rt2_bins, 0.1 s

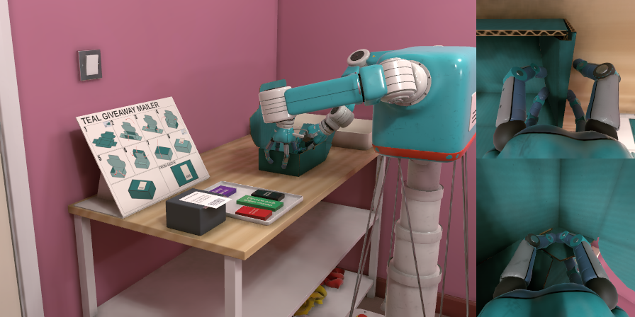R 488 -131 37, 75 2 -66, 48 -71 52, 2, tips 0 -8 123, 7 0 123, 0 8 123, -8 0 122. L 460 90 44, 12 -3 -99, -69 71 -11, 52, tips 0 42 123, 26 0 121, 0 -23 121, -32 0 122. Base. Camera -304 1642 535, 50 -82 -27, -86 -52 0

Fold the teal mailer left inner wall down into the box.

0 128 128 128 128 128 128 255 128 128 128 128 128 128 128 128 128 128 128 128 129 129 128 129 125 129 186 128 126 128 127 128 127 128 129 128 129 128 128 128 128 128
